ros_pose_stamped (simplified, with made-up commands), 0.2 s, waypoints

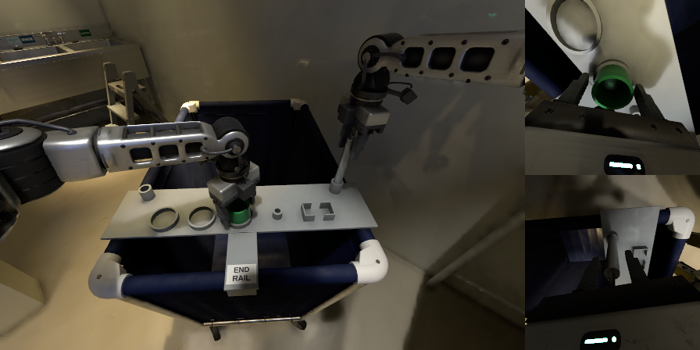R 553 -215 187, 0 0 -100, -98 -21 0, 44. L 454 60 71, -1 0 -100, 74 -68 -1, 80. Base. Head 0 42. Camera 123 0 485, 74 0 -67, 0 -100 0
right_pose: {position: {x: 0.5530, y: -0.2155, z: 0.1866}, orientation: {x: -0.778, y: 0.628, z: -0.001, w: 0.003}}
right_gripper: {position: 0.0441}
left_pose: {position: {x: 0.4543, y: 0.0599, z: 0.0706}, orientation: {x: -0.916, y: -0.402, z: 0.003, w: 0.002}}
left_gripper: {position: 0.0800}
base: {forward: 0.0000, left: 0.0000, turn_left: 0.000}
head: {pan: -0.001, tilt: 0.733}

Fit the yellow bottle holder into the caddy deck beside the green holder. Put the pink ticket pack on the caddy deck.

right_pose: {position: {x: 0.5534, y: -0.2155, z: 0.1874}, orientation: {x: -0.779, y: 0.627, z: 0.000, w: 0.002}}
left_pose: {position: {x: 0.4545, y: 0.0599, z: 0.0722}, orientation: {x: -0.915, y: -0.402, z: 0.003, w: 0.002}}
